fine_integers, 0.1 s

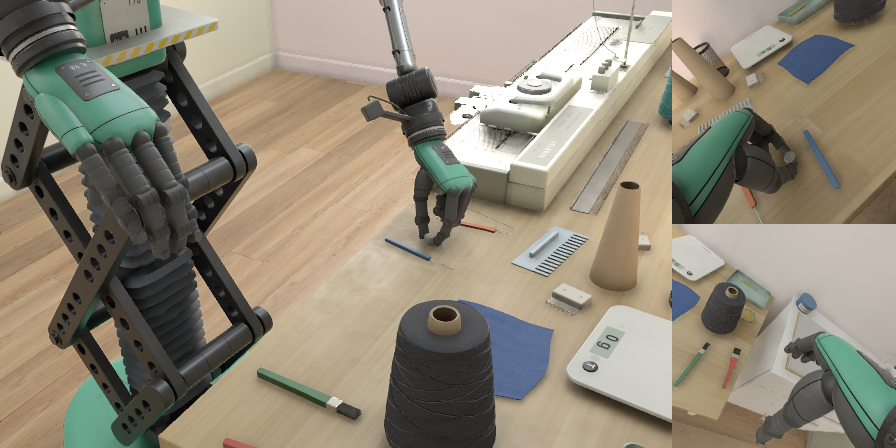R 421 -308 287, 0 0 -100, 100 0 0, 96, tips 15 -12 123, 21 106 124, 4 106 125, -13 107 122, -28 104 102. L 415 195 15, -5 -26 -97, -98 18 0, 3, tips 15 -35 124, 16 -61 125, 6 -45 65, -10 -42 58, -22 -41 53. Camera 897 -634 586, -54 68 -50, 79 61 -4
42118,-30774,28730,-22219,-22207,10,9600,1496,-1204,12306,2111,10564,12424,395,10632,12533,-1254,10667,12163,-2814,10435,10223,41481,19525,1506,18800,-22434,2475,315,1547,-3450,12406,1588,-6081,12507,623,-4451,6537,-991,-4201,5785,-2168,-4126,5287

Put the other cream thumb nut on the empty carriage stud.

42127,-30761,28731,-22221,-22201,14,9600,1492,-1200,12307,2112,10562,12425,393,10631,12533,-1256,10666,12164,-2816,10434,10224,41489,19522,2177,18801,-22433,2474,0,1614,-3916,12278,1620,-5533,12343,621,-4422,6471,-1010,-4184,5787,-2149,-4109,5252
